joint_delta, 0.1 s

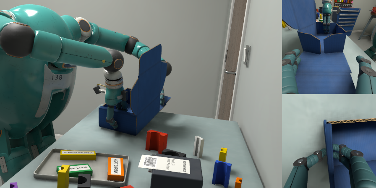R joints 85 55 -77 103 95 -65 -28, 453 -87 32, -2 29 -96, -2 96 29, 9, tips 0 -13 143, 12 14 145, -12 14 145. L joints 45 76 -49 102 146 -52 2, 424 179 78, 3 -90 -43, -100 -3 0, 126, tips 0 80 143, 12 -81 142, -12 -81 142. Torso joints 474. Base. Camera 1015 -1120 393, -41 89 -21, 89 44 9

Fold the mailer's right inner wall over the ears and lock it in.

R500501501501500501500491t500519491i500479489m500478488 L505510505522501508518499t500495502i500506502m500507503 B500500500
